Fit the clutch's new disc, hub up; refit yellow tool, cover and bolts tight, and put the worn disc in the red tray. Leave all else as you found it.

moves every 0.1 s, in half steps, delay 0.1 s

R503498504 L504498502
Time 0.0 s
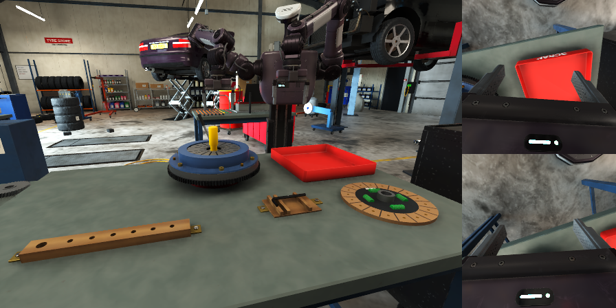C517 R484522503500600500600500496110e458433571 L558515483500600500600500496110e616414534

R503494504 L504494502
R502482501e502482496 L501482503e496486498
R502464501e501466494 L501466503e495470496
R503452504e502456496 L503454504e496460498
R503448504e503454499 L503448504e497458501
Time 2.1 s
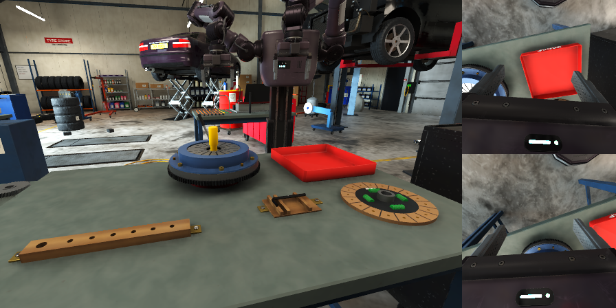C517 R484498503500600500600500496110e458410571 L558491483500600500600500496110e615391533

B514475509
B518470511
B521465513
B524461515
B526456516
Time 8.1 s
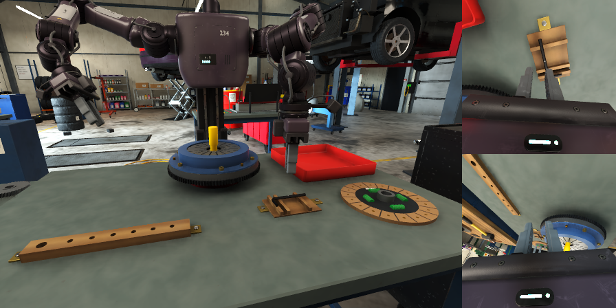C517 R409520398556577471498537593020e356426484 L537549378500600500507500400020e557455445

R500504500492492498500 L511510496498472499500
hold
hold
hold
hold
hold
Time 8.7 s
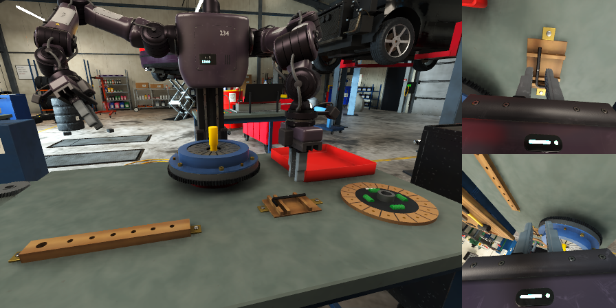C517 R409521397559575470493542591020e356426484 L538551376500600500524500403020e556456445

R502498505 L502496505
R504496506 L503496508
hold
hold
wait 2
L499540502
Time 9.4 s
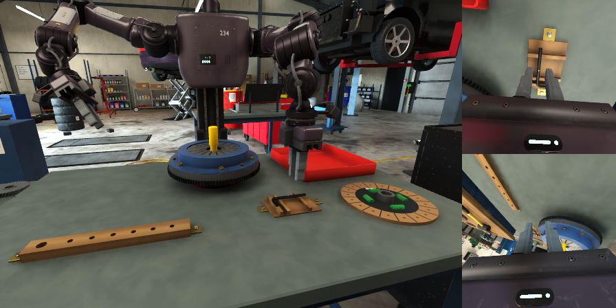C517 R410521398558575470493542591020e356426484 L539550377500600500524500403020e557456445

L497578501
L496568503
L499536502
L503514504
hold
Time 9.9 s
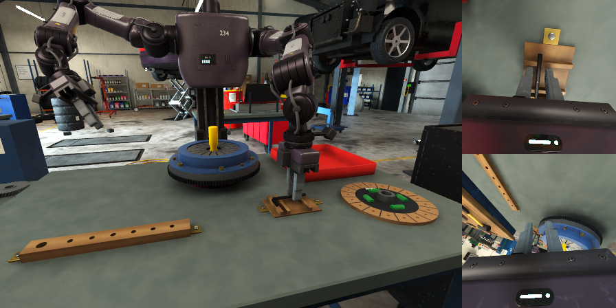C517 R410521397559575470493541591020e356426484 L538564376500600500524500403020e550465444

L502498505
R501498503 L502498505499500502481
hold
L500498504500500500500
hold
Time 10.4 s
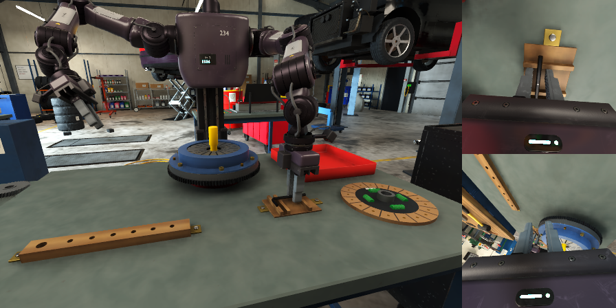C517 R409521397559575470493541591020e356426484 L538564376499600500524500403020e551465444

hold
hold
hold
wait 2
R529490505495490502500 L503482504
R559482506489478504500 L503460504
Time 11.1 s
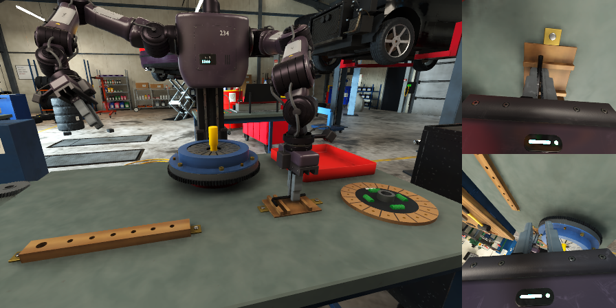C517 R410521397559575470493542591020e356426484 L538564376500600500524500403006e551465444

R586474510484470506500 L502422505e522448500
R601470511480466508500 L499390511501496503500
R606468511479464508500 L488378521502484510500
R606470511480462506500 L475384534505472518500e544426519
R598472509482466505500 L461408550509460527500e551436527
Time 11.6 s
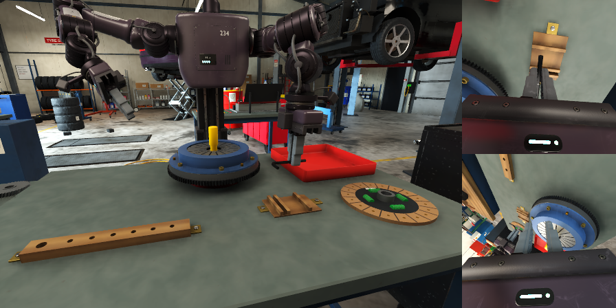C517 R436514399562574476463555575020e355432479 L536539378495600500532501405006e561451446

R585474507485470504500 L449430560513450533500e561466534
R582474508483472503500 L439440568518442537500e571494541
R589472509481470502500e535654426 L432444576526434543500e573522546
R597470511479466503500e557630412 L426444585535430548500
R606470511479464503500e575596403 L422444589545428550500
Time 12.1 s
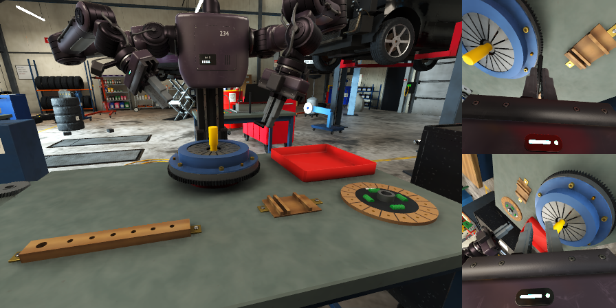C517 R460506401566573483442564550020e357464463 L520520396461592504570533437006e580443457

R609470512479464503500e580554403 L426444586548432547500
R609468512477464502500e574510409 L442454570544448539500
R599470512478466500500e568494424 L458468551534468527500
R576476508483474499500e554490442 L476484526517484515500e505530513
R551484504489482499500e536486462
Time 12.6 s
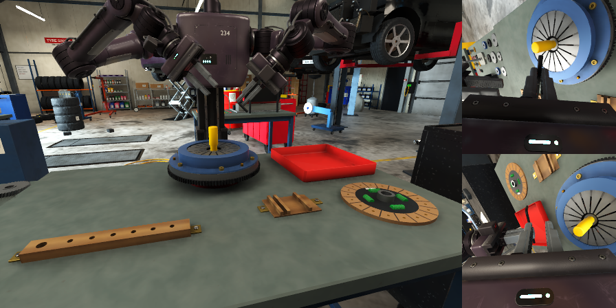C517 R489498403569572491430570514020e377475439 L504508414430571508571570491006e595457471

R525490503494492499500
hold
hold
hold
hold
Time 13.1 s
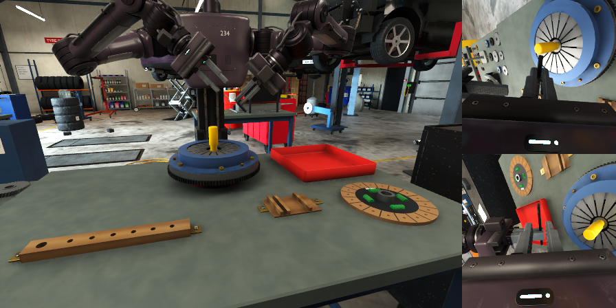C517 R494497403570571492429570508020e381473434 L504508414429570507570571493006e595459472

hold
R499500502 L500500500
R497500501
hold
hold
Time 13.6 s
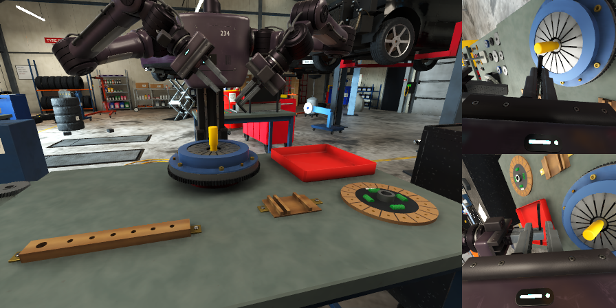C517 R494497403570571492429570508020e381474434 L504508414429570508570571493006e595459472

hold
R517516501
R534534498500498500500
R539540497
R537538498
R529526500
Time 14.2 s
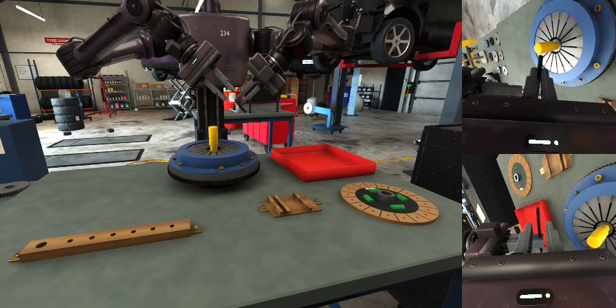C517 R499503402570571493429570507020e385477432 L504508414429570507570571493006e595459472

R519516502 L498498504
R508508502
R501502503
hold
R499498502500500500480
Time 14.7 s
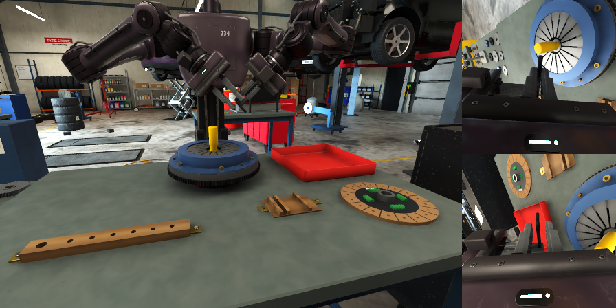C517 R504508402570571493429570507020e389479431 L504508414429570507570571493006e595459471

hold
hold
hold
hold
hold
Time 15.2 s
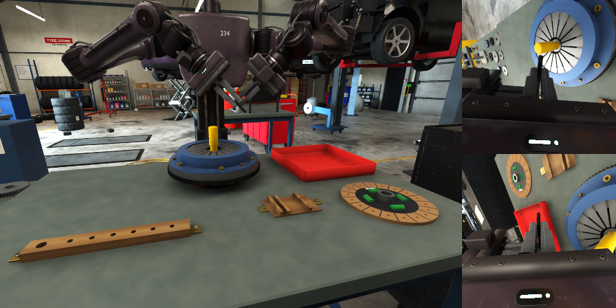C517 R504508402570571493429570507006e389479431 L504508414429570508570571493006e595459471

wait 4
R498498504
hold
R498498504500500500500
hold
hold
L501500503500500500514
hold
hold
hold
L499498502
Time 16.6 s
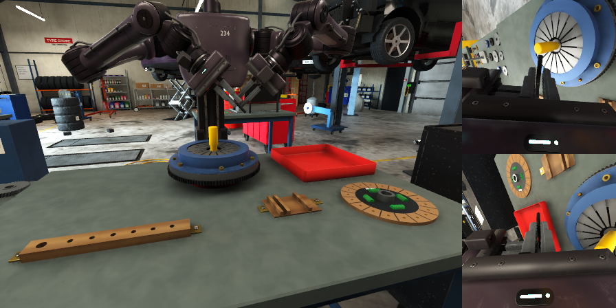C517 R504508402570571493429570508005e389479431 L504508414429570508570571493018e595460471

hold
L505492503
L519480502
L542462500496502498500
L572446501491508496500
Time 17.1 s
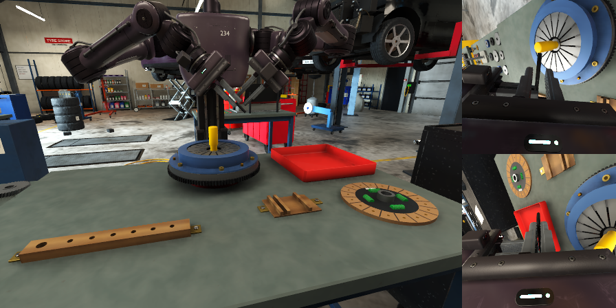C517 R504508402570571493429570508005e389479431 L508504413430571507570571491020e597457473

R502500510505506503500 L594460512478524490500e521436530
R504506520516516508500 L605498526458546480500e520422541
R505512536530532516500 L612524536449562473517e519434544
R508520553543550525500e553478463 L610536539449568471500e514448540
R513524561548564530500e561444452 L605540539455572469500e511450538
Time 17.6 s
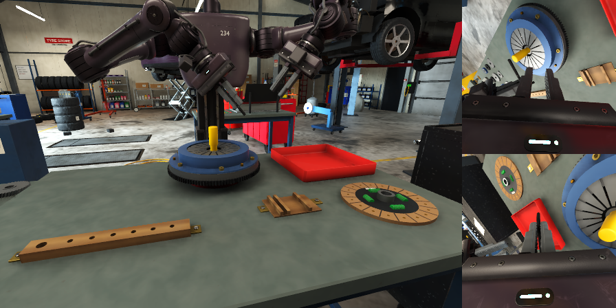C517 R505511409560580494428557539005e396477426 L537504420447585506565544438020e603441486

R512524563546570533500e566416450 L606538537457576469500e505460536
R507524563544574534500e574406456 L606536537462578468500e506466538
R506522563538576532500e584404467 L605536539469580467500e505476531
R507522565533578533500e594402479 L605536539473582467500e508494530
R506522567527582535500e608400492 L608538538479584465500e510502531
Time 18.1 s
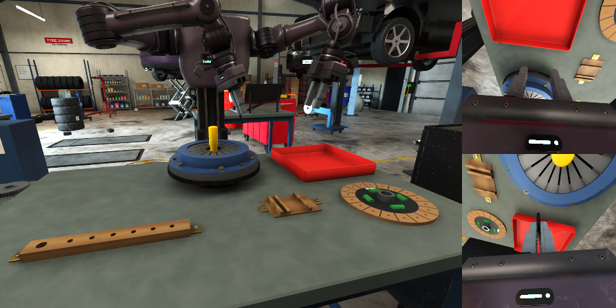C517 R508518426528596497467513593005e418452416 L567515430478597502507504400037e606434498

R507528565521584535500e615408506 L603536536485582466500e510504531
R506546561513580533500e614430517 L581526530491566473500e505502522
R503560550509566527500e600456523 L553516519496546480500e505504513
R499556526505536513500e560478518 L523506509499522488500e502504501
R495542506501512503500e527492508 L501500503500506496500e499500497
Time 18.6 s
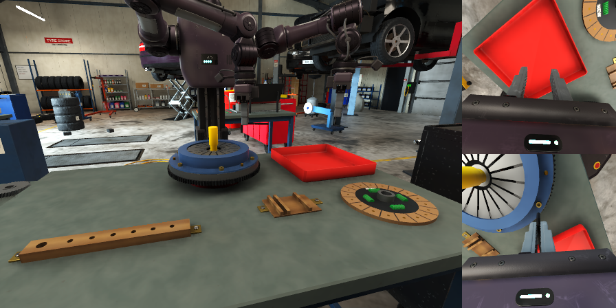C517 R510531440499600499527501596005e444435420 L587521436499600500456500410037e608435504

R495520502
hold
hold
hold
R499500502
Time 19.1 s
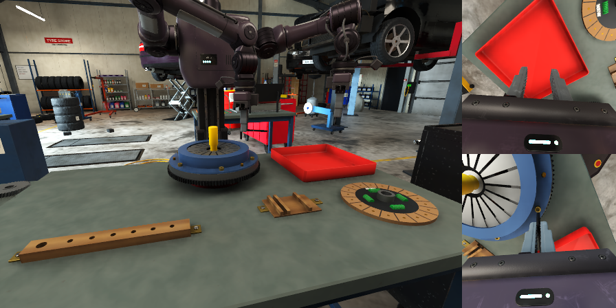C517 R510534440500600500528500596005e445435420 L586521436500600500456500410037e607435504

hold
R496500500 L496496500
R496500500
hold
R497498501
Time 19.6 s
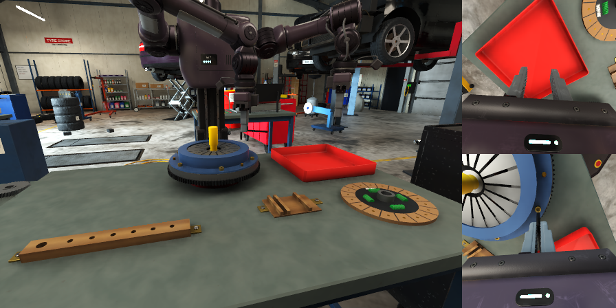C517 R510534439500600500528500596005e445435420 L587521436500600500456500410037e607435504

hold
hold
R497510501497498488500
R495526502493498468500
R492530503491500467500 L495498502
R492520503494500480500
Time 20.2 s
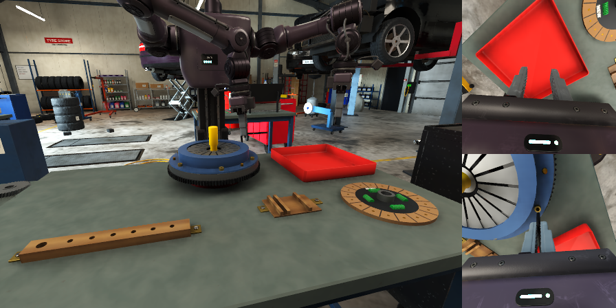C517 R510538439514599496527499596005e439438418 L587521436500600500456500410037e607435504

R495510502498500490500
R498506504
R496504505
R491504505
R492504503503496508500
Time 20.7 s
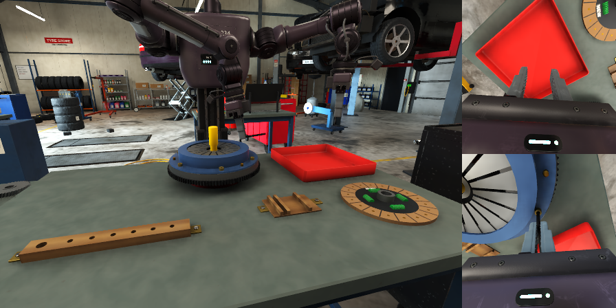C517 R509540440521598494527500596005e433441417 L587521436500600500456500410037e607435504

R497506501506494520500
R502504501507500528500
R503504499507508528500e566496514
R503502499505508518500
R502500501501500507500
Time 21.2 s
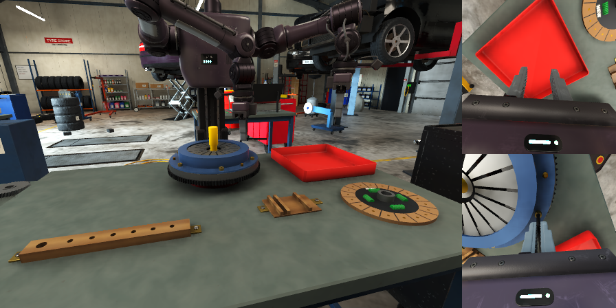C517 R510542439501600500529499596005e444440419 L587521436500600500456500410037e607435504

R499498502500496500500
R499498502
hold
hold
hold
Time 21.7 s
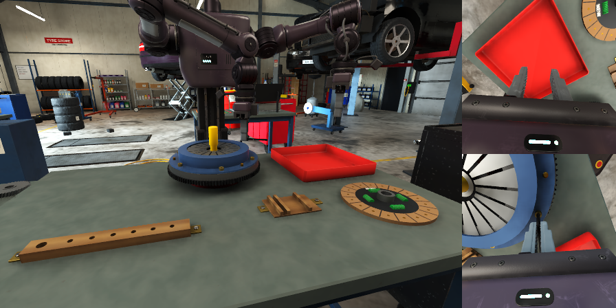C517 R510542439500600501528499596005e446440419 L586521436500600500456500410037e607435504

R499502502498496499500
R498504504499486497500
R499502506501456498500
R498502508500424500500e514478509
R497500510500406500500e516470512
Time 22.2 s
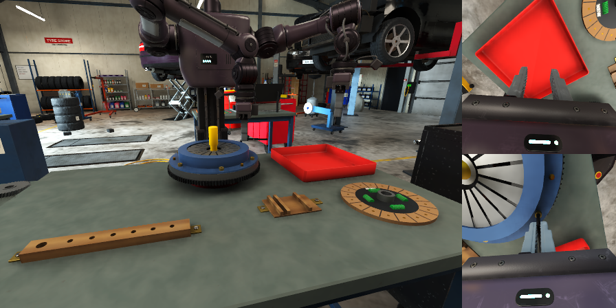C517 R510542440500600501504499600005e447439420 L586521436500600500456500410037e607435504

R497500512500400500500e515474511
R495500511501400498500e512472512
R493500510501408498540e511468514
R495500506499442497540e507484508
R496500503500480500540
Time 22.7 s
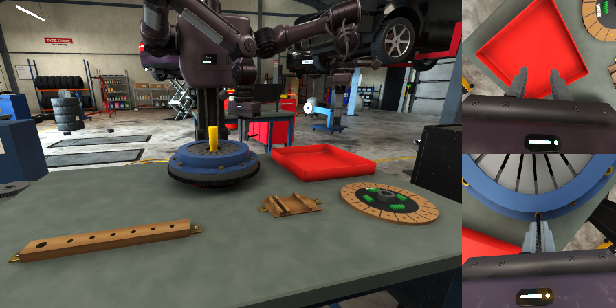C517 R509542442499600500425499567005e451430423 L586521436500600500456500410037e607435504

R499500502500498500540
R499500502501502498540
R496498503501500498540
R495498502500500500540
R497498501500500500540
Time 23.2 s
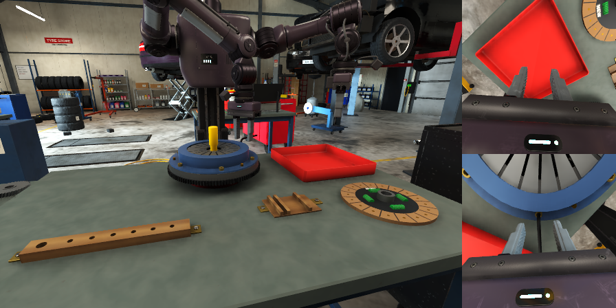C517 R509542443500600501423499564045e451430423 L587521436500600500456500410037e607435504

R497498501500500500540
R497500501500500500540
R497500501498500499527
hold
hold
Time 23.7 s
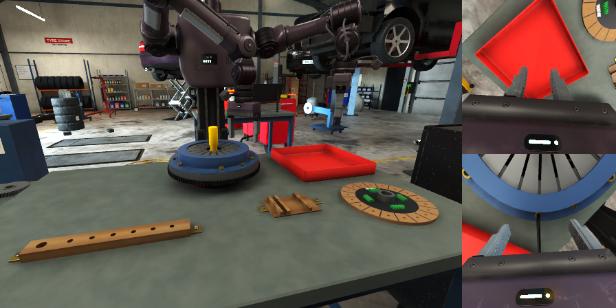C517 R509542442500600500423500564096e451430423 L587521436500600500456500410037e607435504

hold
hold
hold
R478498536502500501500
R459498571501502503500
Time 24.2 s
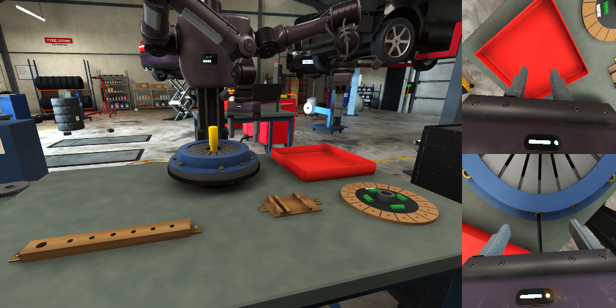C517 R509542443500600500423500564096e451430423 L587521436500600500456500410037e607435504

R456502574490508506500
R457506557478512509500e555498524
R450510530472508511500e559494530
R445510503472502511500
R456506490481500507500
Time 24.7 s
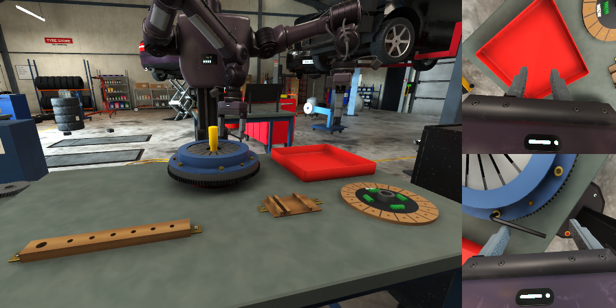C517 R495544457491598482427506568096e461429428 L587521436500600500456500410037e607435504

R473502487
R483496485499500502500
R487492485
R493492492
hold
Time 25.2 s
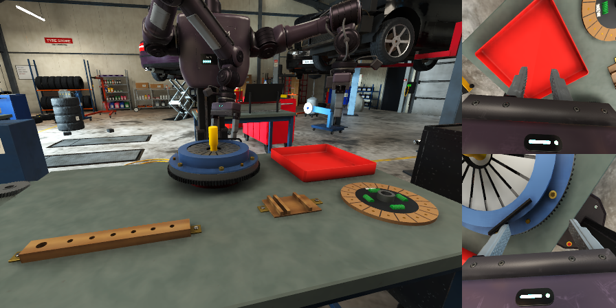C517 R490543453489597479427507568096e460428428 L586521436500600500456500410037e607435504

hold
hold
R507494486522526486500
R517488468543548476500
R528490456534540481500
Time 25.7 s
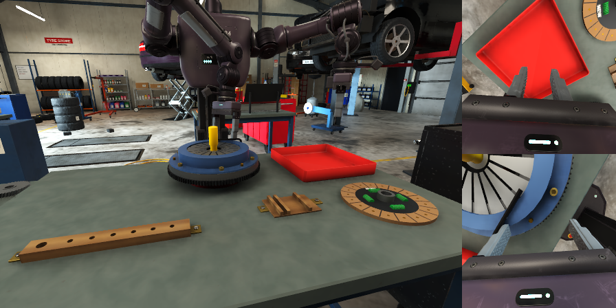C517 R492542451493599491437503577096e453428424 L587521437500600500456500410037e607435504

R542496458512526493500
R563498488501518498500e541510506
R576498523498516499500e566508516
R555500553500514500500
R521500572500514500500
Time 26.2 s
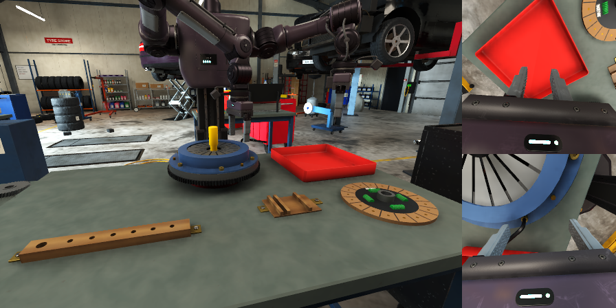C517 R507541448499600502456498590096e448432422 L587521436500600500456500410037e607435505

R479500563498516499500
R448500544499514497500
R445500518501514498500
R456498495502514501500
R472496484500510500500
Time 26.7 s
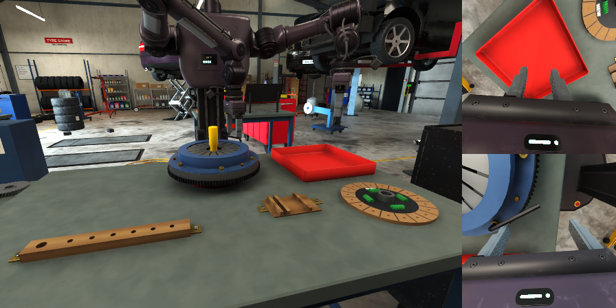C517 R500542459500600502469498595096e449435421 L586521436500600500456500410037e607435504

R484494481
R493496472500512500500
R502498459500524500500e482500496
R525500452499524502500e504502500
R551502453499518502500e529506505
